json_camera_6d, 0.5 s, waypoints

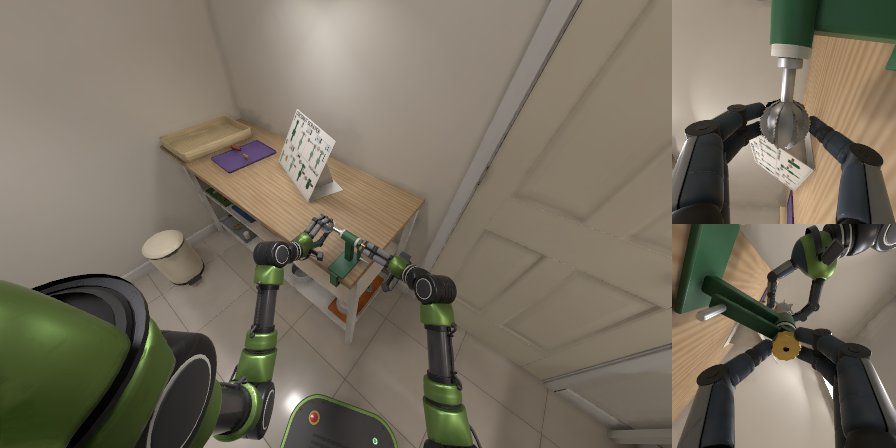R 96 74 714, -78 -46 42, -37 -21 -91, 21, tips 0 -19 144, 12 20 146, -12 19 146. L -31 7 780, 64 -56 53, 1 69 72, 43, tips 0 32 145, 12 -28 146, -12 -27 146. Base. Head 16 46. Camera 1550, 0 -69 -72
{"right": {"position": [0.096, 0.074, 0.714], "rotation": [-0.502, 0.865, 0.006, -0.370, -0.208, -0.906], "gripper": 0.021, "thumb": [0.000, -0.019, 0.144], "index": [0.012, 0.020, 0.146], "middle": [-0.012, 0.019, 0.146]}, "left": {"position": [-0.031, 0.007, 0.780], "rotation": [0.768, 0.460, -0.445, 0.006, 0.690, 0.724], "gripper": 0.043, "thumb": [0.000, 0.032, 0.145], "index": [0.012, -0.028, 0.146], "middle": [-0.012, -0.027, 0.146]}, "base": [0.000, 0.000, 0.000], "head": [0.280, 0.802]}

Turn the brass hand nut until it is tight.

{"right": {"position": [0.095, 0.077, 0.713], "rotation": [-0.519, 0.102, -0.849, 0.339, -0.887, -0.314], "gripper": 0.007, "thumb": [0.000, 0.002, 0.135], "index": [0.012, 0.002, 0.140], "middle": [-0.012, 0.002, 0.140]}, "left": {"position": [-0.030, 0.007, 0.779], "rotation": [0.767, 0.458, -0.449, 0.010, 0.691, 0.722], "gripper": 0.028, "thumb": [0.000, 0.006, 0.137], "index": [0.012, -0.008, 0.139], "middle": [-0.012, -0.008, 0.140]}, "base": [0.000, 0.000, 0.000], "head": [0.279, 0.801]}
